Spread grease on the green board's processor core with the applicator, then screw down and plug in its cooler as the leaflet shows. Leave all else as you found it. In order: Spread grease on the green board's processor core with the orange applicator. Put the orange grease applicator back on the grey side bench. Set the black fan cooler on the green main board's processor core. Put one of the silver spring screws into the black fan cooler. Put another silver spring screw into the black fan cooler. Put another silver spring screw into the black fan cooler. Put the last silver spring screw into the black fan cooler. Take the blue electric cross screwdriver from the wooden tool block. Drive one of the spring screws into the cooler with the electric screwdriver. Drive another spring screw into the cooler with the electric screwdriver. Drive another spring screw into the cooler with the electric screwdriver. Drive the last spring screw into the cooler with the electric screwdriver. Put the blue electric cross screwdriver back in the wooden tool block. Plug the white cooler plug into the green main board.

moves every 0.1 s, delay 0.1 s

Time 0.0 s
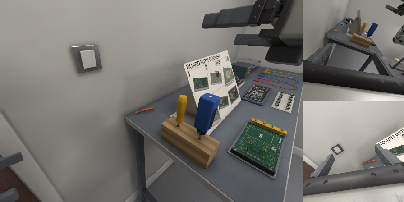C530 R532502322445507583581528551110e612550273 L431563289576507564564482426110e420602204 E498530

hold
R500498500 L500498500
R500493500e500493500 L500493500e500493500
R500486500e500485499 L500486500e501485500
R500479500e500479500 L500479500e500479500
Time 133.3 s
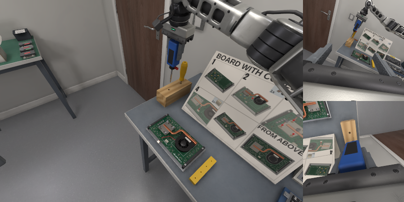C545 R521561379501598520428486568042e569527314 L423557282567507574574482435110e424596197 E490545

R511489457503483507500e551514483 Le500500500
R509494448496487508500
R503500446490493507500
R497508445486499505500
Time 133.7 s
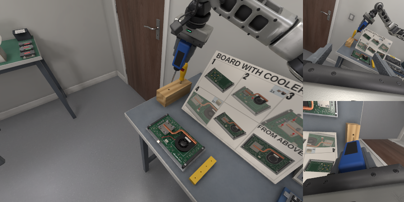C545 R526558361486597522417477551042e587532307 L423557282567507574574482435110e424596197 E490545

R490513448485505502500
R482519454487510499500
R476524461489514495500
R472527470492517492500e479500511
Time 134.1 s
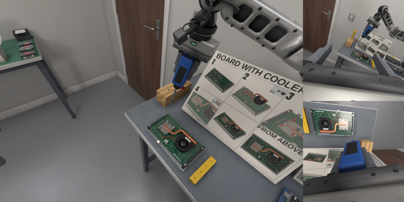C545 R521565341486599505423486562042e587536307 L423557282567507574574482435110e424596197 E490545

R473525480495517491500e476497512
R479518489498513492500e476496511
R486511495499508494500e482495508
R494504498500504497500e491495504
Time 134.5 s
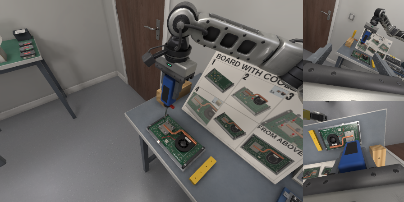C545 R511574333499600500437499578042e578534311 L423558282567507574574482435110e424596197 E490545

hold
hold
hold
R494500496
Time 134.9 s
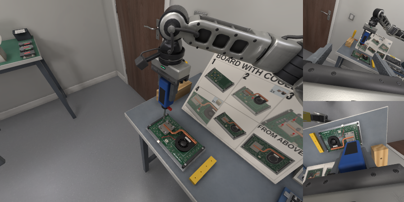C545 R510575333500600500439500579042e577533311 L423557282567507574574482435110e424596197 E490545

R489502492
R489504492
R493506495
R497504498
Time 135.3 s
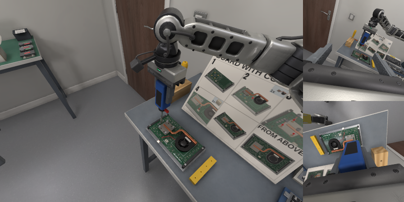C545 R506576330500600500439500579042e575535312 L423557282567507574574482435110e424596197 E490545

hold
hold
R500501499
R500502499
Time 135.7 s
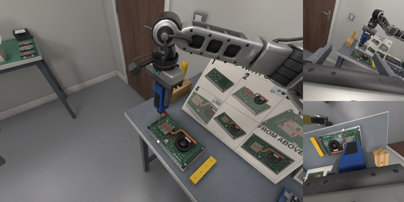C545 R506577330500600500439500579042e575535312 L423557282567507574574482435110e424596197 E490545

R500503499
R500503500
hold
R500500500
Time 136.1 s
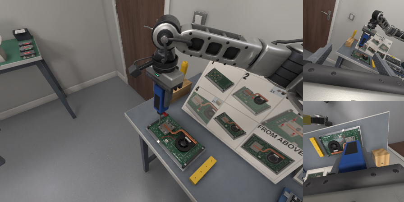C545 R506579330500600500439500579042e575536312 L423557282567507574574482435110e424596197 E490545

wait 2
R500501500
R500504500
R500505500
R500507500
hold
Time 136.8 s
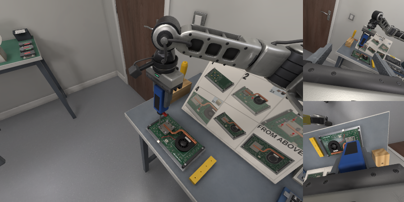C545 R506579330500600501439500579042e575536312 L423557282567507574574482435110e424596197 E490545

hold
hold
hold
hold
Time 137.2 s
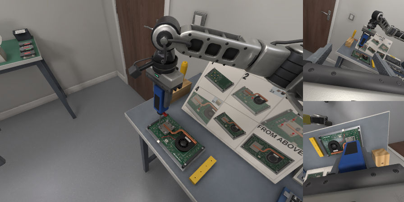C545 R506579330501600501439500579042e574536313 L423557282567507574574482435110e424596197 E490545

hold
hold
hold
hold
